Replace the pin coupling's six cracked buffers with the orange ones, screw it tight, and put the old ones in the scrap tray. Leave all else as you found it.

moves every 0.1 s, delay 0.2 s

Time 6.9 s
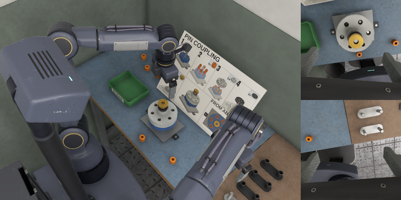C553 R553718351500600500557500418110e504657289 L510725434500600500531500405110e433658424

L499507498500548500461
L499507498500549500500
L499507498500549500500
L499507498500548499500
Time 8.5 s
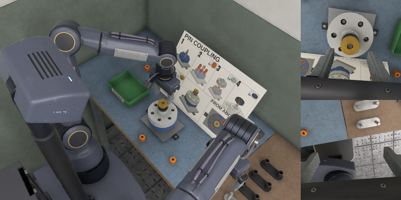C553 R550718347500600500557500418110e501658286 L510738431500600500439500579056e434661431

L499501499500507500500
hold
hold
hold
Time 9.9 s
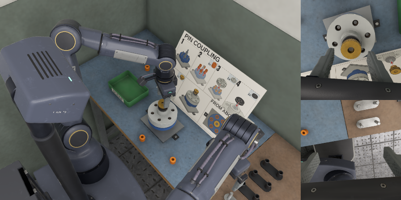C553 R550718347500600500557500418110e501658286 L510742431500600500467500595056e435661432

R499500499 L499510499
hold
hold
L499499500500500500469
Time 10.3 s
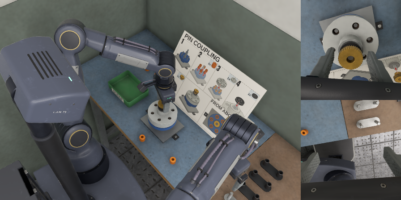C553 R550718347500600500557500418110e501658286 L510749431500600500467500595056e437662434

hold
hold
hold
hold
hold
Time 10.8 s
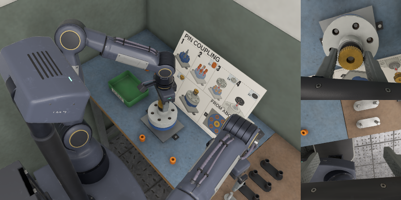C553 R550718347500600500557500418110e501658286 L510749431500600500467500595039e437662434

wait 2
L499499500500483500500
L499499500500465500500
L499499500500454500500
L499499500500448500500
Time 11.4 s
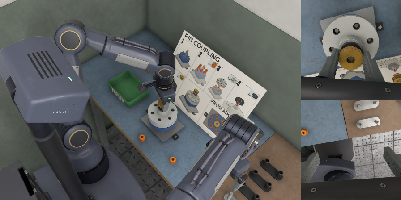C553 R550718347500600500557500418110e501658286 L510749431500600500458500591039e437662433

L499499500500445500500
L499499500500444500500
L499499500500445500500
L499499500500445500500
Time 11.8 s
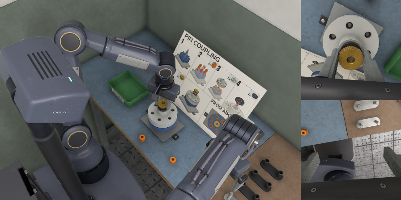C553 R550718347500600500557500418110e501658286 L510749431500600500408500538039e437661431

L499499500500444500500
L499499500500444500500
L499499500500445500500
L499499500500445500500
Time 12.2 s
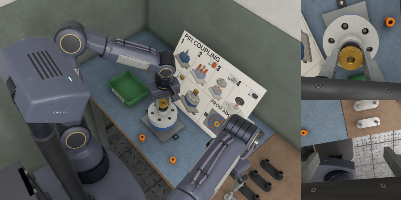C553 R550718347500600500557500418110e501658286 L510749431500600500409500458039e438660428

L499499500500445500500
L498499500500445500500
L498499500500444500500
L498499500500445500500
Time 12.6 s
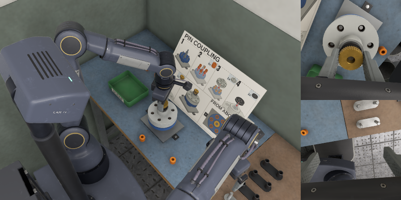C553 R550718347500600500557500418110e501658286 L510749431500600500468500405039e438659426

L498499500500445500500
L498499500500443500500
L498499500500444500500
L499499499500445500500
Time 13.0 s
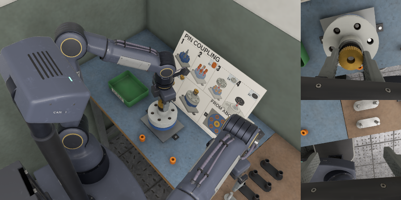C553 R550718347500600500557500418110e501658286 L510749431501600500557500418039e439658422

L499499499500444500500
L499499499500444500500
L499499499499445500500
L499499499499445500500
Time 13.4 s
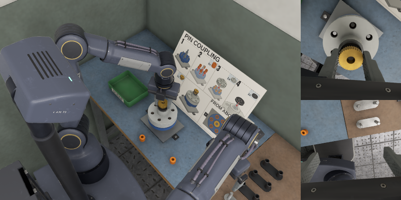C553 R550718347500600500557500418110e501658286 L510749431500600500597500477039e440657420

L499499499500445500500
L499499499500445500500
L499499499500444500500
L499499500500445500500
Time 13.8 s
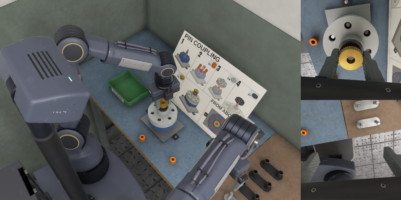C553 R550718347500600500557500418110e501658286 L510749431500600500584500554039e440656418

L499499500500444500500
L499499500500446500500e506498487
L499500499500458500500e511497475
L499500500500472500500e517497463
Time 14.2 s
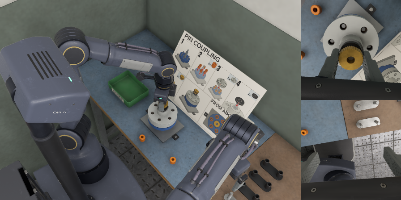C553 R550718347500600500557500418110e501658286 L510749431500600500506500600039e442655413

L499500500500478500500e521499456
L499499500500481500500e522502458
L499499500501488500500
hold
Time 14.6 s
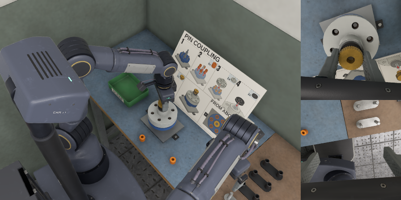C553 R550718347500600500557500418110e501657286 L510749431500600499464501593039e449655396

hold
hold
L499499500500500500510
L499499500500500500509
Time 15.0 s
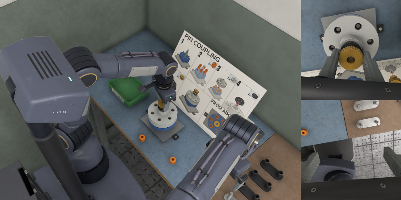C553 R550718347500600500557500418110e501657286 L510749431500600500458501591039e450655394

hold
hold
hold
hold
L499500500500503500500e503501495
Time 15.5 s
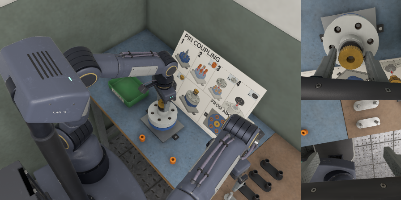C553 R550718347500600500557500418110e501657286 L510749431500600500458501591048e450655394

L499500500500517500500e504502494
L499499500501534500500
L499499500501546500500
L498500500500552500500
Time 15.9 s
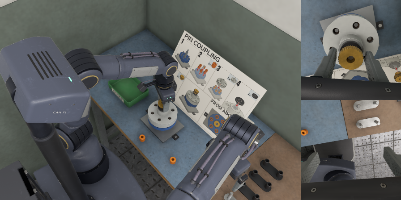C553 R550718347500600500557500418110e501658286 L510749431500600500474500597048e451655393

L499500500500554500500
L499499500500554500500
L499499499500555500500
L499499499500555500500
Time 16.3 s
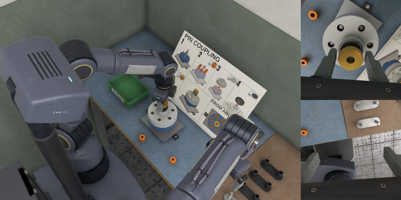C553 R550718347500600500557500418110e501658286 L510749431500600500549500587048e447655400

L499499500500555500500
L499500500500555500500
L499500500500556500500
L499499500500555500500
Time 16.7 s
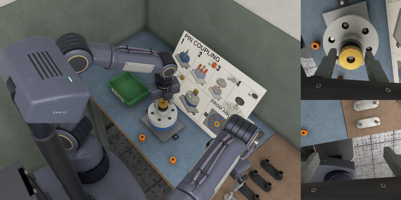C553 R550718347500600500557500418110e501658286 L510749431500600500597500524048e444655407

L499499500500556500500
L499500499500555500500
L499500499500556500500
L499499500500556500500
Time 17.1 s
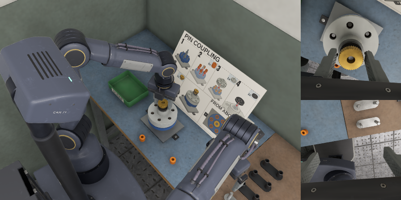C553 R550718347500600500557500418110e501658286 L510749431500600500584500445048e442655412

L499499500500555500500
L499499500500555500500
L499500500500557500500
L499500499500554500500
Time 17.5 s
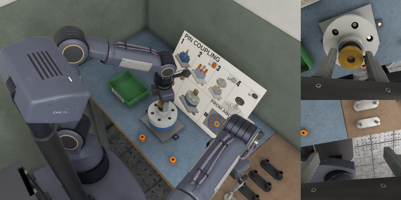C553 R550718347500600500557500418110e501658286 L510749431500600500505500400048e440656417

L499499499500555500500
L499499500500555500500
L499499500500555500500
L499500500500555500500
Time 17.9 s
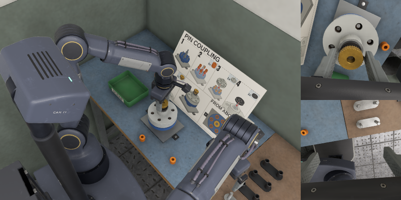C553 R550718347500600500557500418110e501658286 L510749431500600500438500422048e440657420

L499500499500555499500
L499500499500555499500e499501503
L499499500500556500500
L499499500500556500500
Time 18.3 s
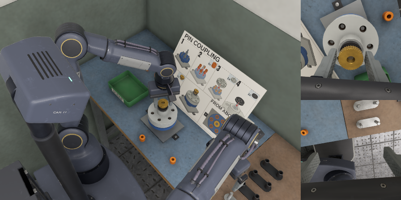C553 R550718347500600500557500418110e501658286 L510749431500600500400500502048e439658423

L499499500500556500500
L499499499500555499500
L499500499500549499500
L499500500500541500500
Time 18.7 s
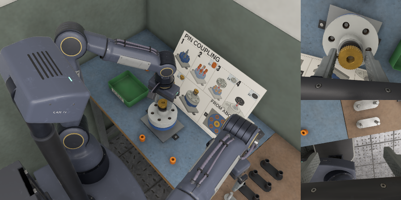C553 R550718347500600500557500418110e501658286 L510749431500600500434500575048e438659425

L499499500500525500500
hold
hold
L499500499500499500477
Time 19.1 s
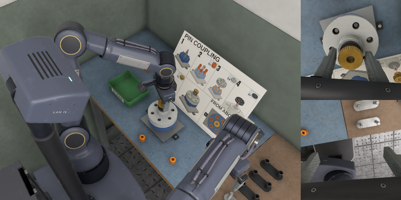C553 R550718347500600500557500418110e501658286 L510749431500600500468500595048e438659427

hold
L499499500500500500500
L499499500
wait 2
L499500500500497500500
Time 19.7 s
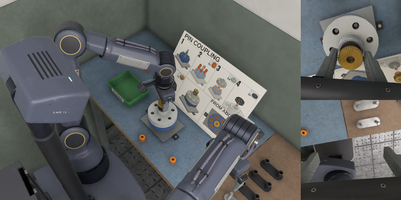C553 R550718347500600500557500418110e501658286 L510749431500600500468500595039e438659427

L499500500500483500500
L499500500500466500500
L499500500500454500500
L499500500500449500500
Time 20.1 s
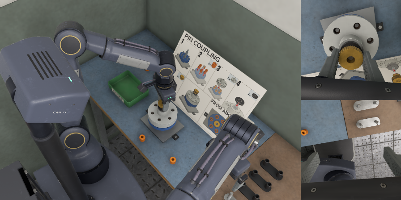C553 R550718347500600500557500418110e501658286 L510749431500600500451500587039e438659426

L499500500500445500500
L499500500500444500500
L499500500500444500500
L499500500500444500500e504497491
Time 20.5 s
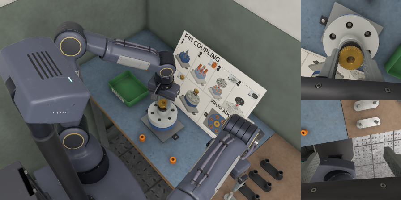C553 R550718347500600500557500418110e501658286 L510749431500600500408500539039e438658424

L499500500500444500500
L499500500500443500500
L499500500500444500500
L499500500500444500500
